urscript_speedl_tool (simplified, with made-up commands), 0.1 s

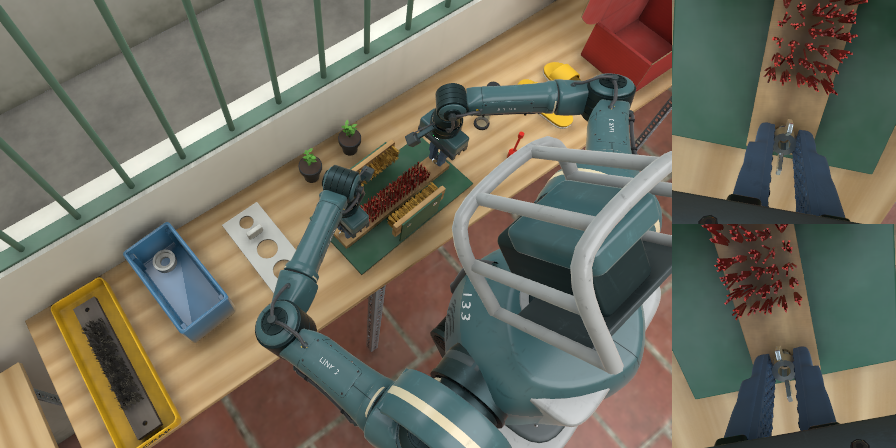R 199 1117 712, -1 100 0, -65 0 76, 16. L -23 1117 525, 1 100 1, 64 0 -76, 16. Base. Camera 1166, -4 90 43, 100 4 0

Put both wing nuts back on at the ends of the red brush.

right: speedl(in_tool([0.003, -0.009, 0.021, 0.00, 0.00, 0.00]), a=5)
right: rq_move(254)
left: speedl(in_tool([0.001, 0.002, 0.010, 0.00, 0.00, 0.00]), a=5)
left: rq_move(255)
set_base([0.000, 0.000, 0.00])
